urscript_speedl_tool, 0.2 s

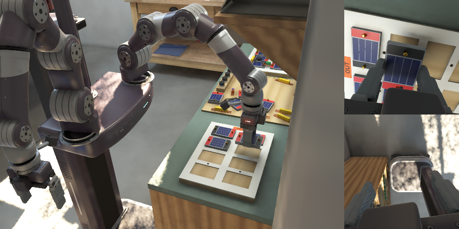R -383 624 568, 1 100 1, -97 0 24, 94. L 220 693 865, 2 100 4, -42 5 -91, 55. Base. Camera 782, -4 56 83, 100 7 0

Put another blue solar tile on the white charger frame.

speedl(in_tool([-0.010, -0.002, -0.004, 0.00, 0.00, 0.00]), a=5) # right
rq_move(0) # right
speedl(in_tool([0.000, -0.009, 0.001, 0.00, 0.00, 0.00]), a=5) # left
rq_move(147) # left
set_base([0.000, 0.002, 0.00])
